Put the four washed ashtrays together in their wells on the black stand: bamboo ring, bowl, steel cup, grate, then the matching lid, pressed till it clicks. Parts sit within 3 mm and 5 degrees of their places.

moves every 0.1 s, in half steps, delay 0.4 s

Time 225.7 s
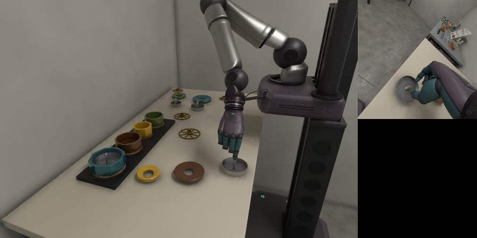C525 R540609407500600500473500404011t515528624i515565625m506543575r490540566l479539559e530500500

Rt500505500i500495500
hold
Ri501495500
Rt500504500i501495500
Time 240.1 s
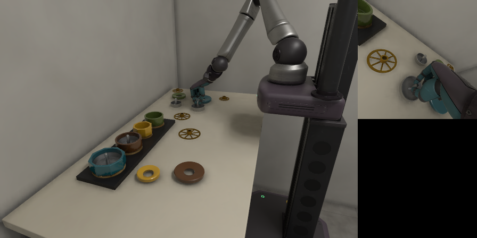C525 R520611540500600500413500550000t515535624i517556626m507544569r491540561l479539556e592486541

hold
Rm500500497l500501498
hold
Rm500501498r500502499l500501499
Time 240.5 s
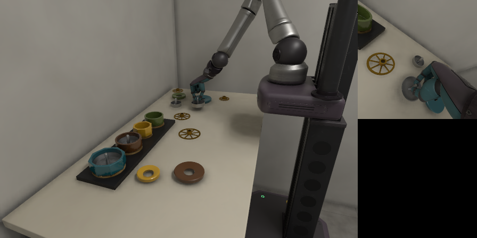C525 R520606540500600500413500550000t515535624i516556626m507544566r490540558l479540553e592480536

R499496496
R485488483500498500500
R465480466e470484479
R438470443500494500500e448480465
R420466425500492502500e433478455
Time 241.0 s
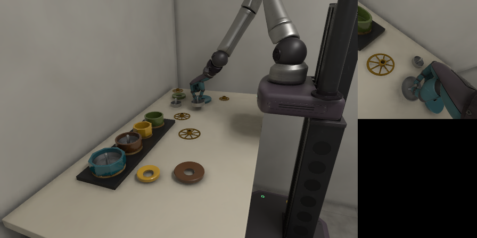C525 R519605540500600500413500550001t515535624i516556626m507544563r490542556l478541551e592480536

R407466414500488502500
R401466409501486504500
R399468408501484504500
R399466408501484504500e428490442
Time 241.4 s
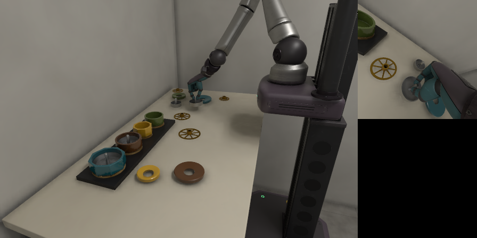C525 R514603535500600500413500548001t515535624i516556626m507545563r490543556l478542551e586477531

R399468408500484502500e430492443
R399468408500484502500e432496443
R398470406501484504500
R399476408501484504500
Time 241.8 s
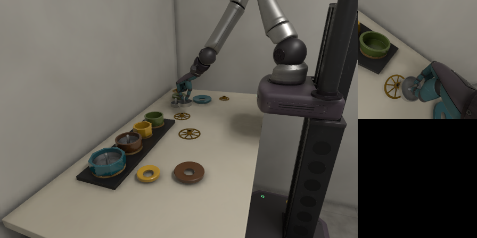C525 R498598521499600501409499542001t515535624i516556626m507545563r490543556l478542551e573474522

R404484411501486504500
R409494417500488502500
R430510433
R449522453
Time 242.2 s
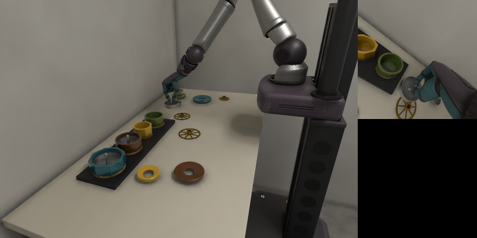C525 R482593507497600501406497534001t515535624i516556626m507545563r490543556l478542551e563474513

R473520474499498502500
hold
hold
hold
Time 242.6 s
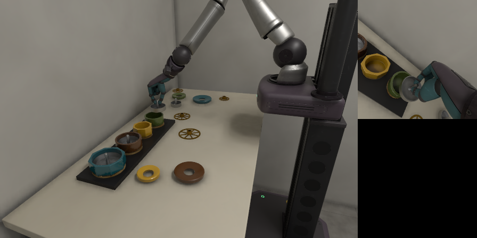C525 R468593495497600501404497528001t515535624i516556626m507545563r490543556l478542551e553478509

hold
hold
hold
hold
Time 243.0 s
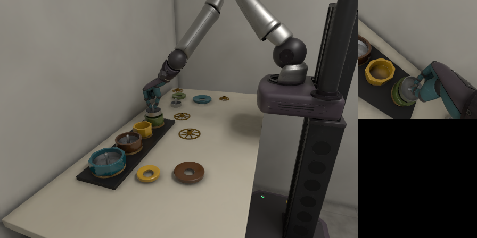C525 R465595492496600501404496528001t515535624i516556626m507545563r490543556l478542551e551480509

R503498503
hold
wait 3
R502502501
R502506501
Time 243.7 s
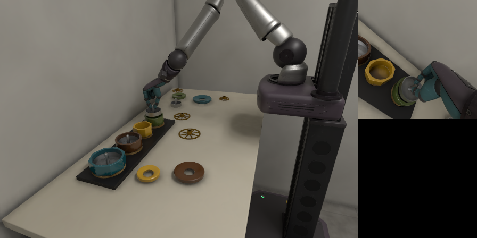C525 R465595493496600500404496527001t515535624i516556626m507545563r490543556l478542551e551480509

R503512503
R502518501
R502530501
R502542501e477536522
R502546501e475540525
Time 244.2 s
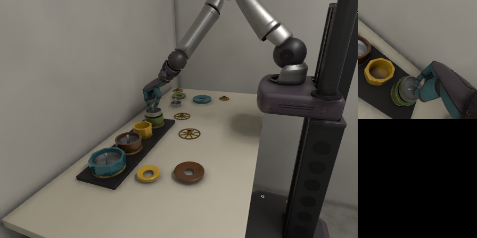C525 R465597493496600500404496527001t515535624i516556626m507545563r490543556l478542551e551480510

R502542501e479538522
R502528500e485526514
Re491514506
hold
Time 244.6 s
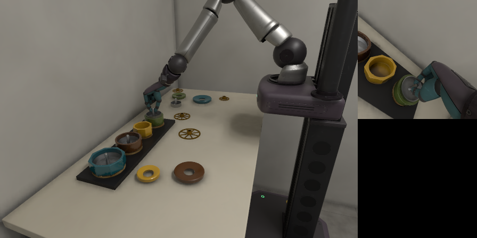C525 R465602493496600500404496528001t515535624i516556626m507545563r490543556l478542551e548485512

hold
hold
Rt502511497i502490496
Rt501504499i501496499
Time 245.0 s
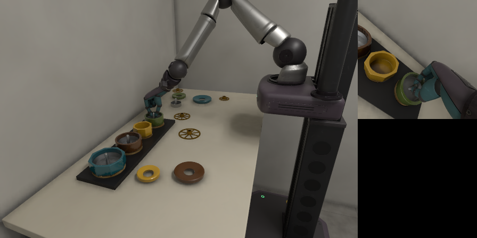C525 R465606493496600500404496527001t515535624i516556626m507545563r490543556l478542551e546488514

Rt500499500i500501500
Rt500497500i499503500
Rt500495500i499505500
Rt500493500i499509499m500499505r500499502l501498502
Rt500496500i499507500m500499504r500498506l501497503
Rt500499500i499504500m500499508r500500505l500498505
Rm499500504r500499503l500499504
R502496501i500499500m499501504r500500502
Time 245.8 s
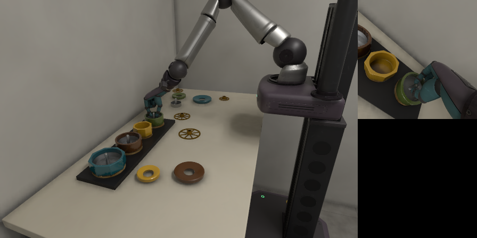C525 R465606493496600500404496527008t515529624i515561625m507545564r490542557l478541551e546488514

R502492501t500501500m500500502r500500502l501500502
R502472501m500500502r500500502
R503452505t500495500i500505500m500500502r500500502l501500502
R509444529502502500500i500506500m500500502r500500502
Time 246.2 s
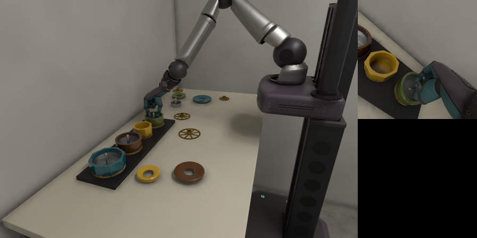C525 R465606493496600500404496527011t515528624i515566626m506544570r490541562l478539557e546488514

R517452560500504500500t500495500m500500502r500500502e541462500
R525472599500508498500l500500501e544476520
R530490629500510498500r500499501e542490537
R532504645500514498500
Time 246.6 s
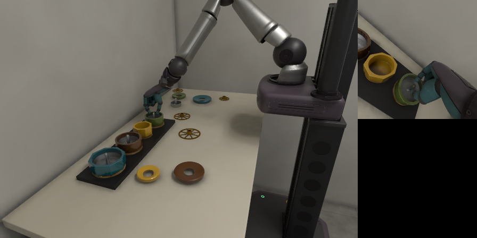C525 R466600494496600501404496528016t515525624i515569626m506544573r490541564l479539559e549483512

R533510650500516500500
R534516652500518500500
R536518652500518500500e522514540
R536520652500520498500e514516533
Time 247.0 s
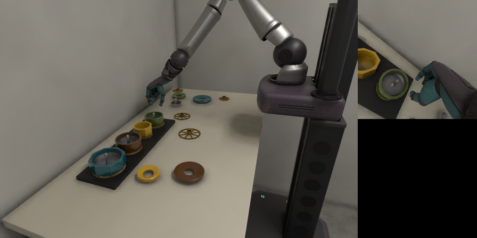C525 R469597511497600501405497532019t515523624i515571626m506544574r490540566l479539559e555480516

R534518652500520498500e506516525
R534518652500520498500e499520521
R534518652500522498500e511530545
R534518652500522500500e532544572
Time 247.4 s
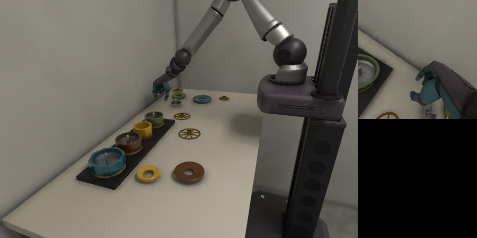C525 R474600534497600501409497541019t515523624i515571626m506544574r490540566l479539560e559482522

R534518652500522500500e552558592
R536520652500522498500e559570599
R536518652500520498500e562576592
R536518652500520498500
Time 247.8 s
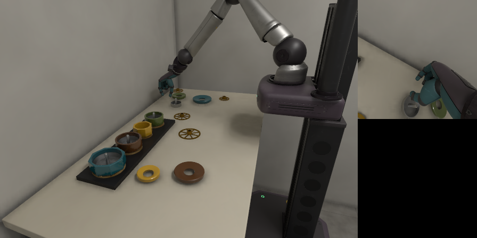C525 R480604561498600500415498553019t515523624i515571626m506544574r490540566l479539560e561486528

R534518652500520500500
R534520652500518500500
R535520650500518500500
R535520648500516500500
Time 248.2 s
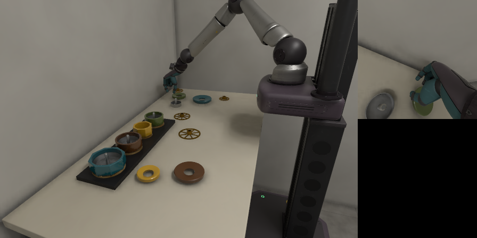C525 R484607582500600500421500561019t515523624i515571626m506544574r490540566l479539560e570497543

R533518640502514500500
R529514618502510500500
R523510591e500566518
R516506556500504500500e496542509
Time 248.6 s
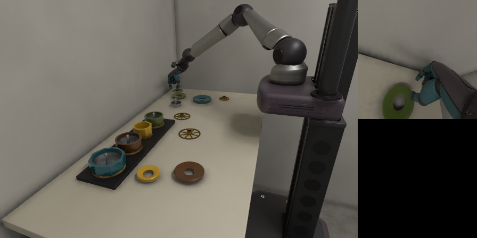C525 R489610605500600500427500568019t515523624i515571626m506544574r490540566l479539560e578512553

Re495522503
hold
hold
hold
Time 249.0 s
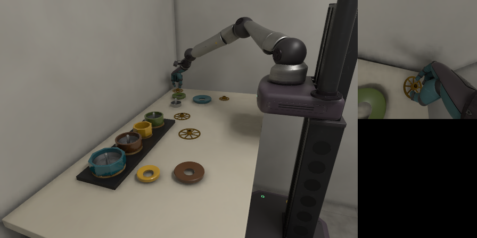C525 R493612622500600500430500571019t515523624i515571626m506544574r490540566l479539560e580524557

hold
hold
R499496496
R499496494
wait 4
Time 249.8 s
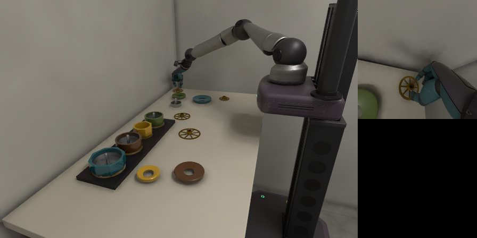C525 R493612623500600500430500572019t515523624i515571626m506544574r490540566l479539560e579525557

R501510498
R500522498
R500530498
R500528498
hold
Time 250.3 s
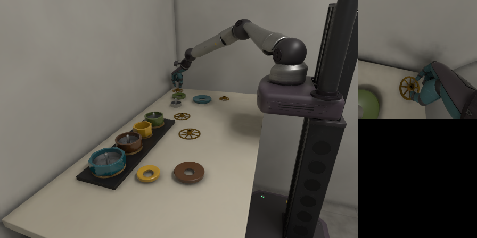C525 R493612623500600500430500572019t515523624i515571626m506544574r490540566l479539560e579525557

hold
hold
Rt500504500i500494500
hold
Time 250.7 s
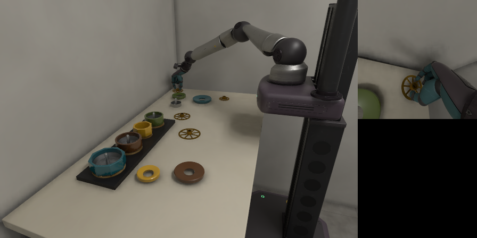C525 R493617623500600499430501572019t515523624i515571626m506544574r490540566l479539560e578528557

Rt500504500i500494500
R501498498t500504500i500494500
Ri500494500
Rt500503500i500494500
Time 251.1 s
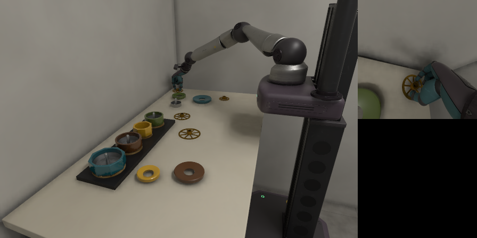C525 R493617623500600500430500572014t515526624i515567626m506544574r490540566l479539560e578528557

Rt500504500i500498499
Rt500504499i501494498
Rt501509497i502489496m500500497r500500497l500501498
Rt502514496i503484495l501500497
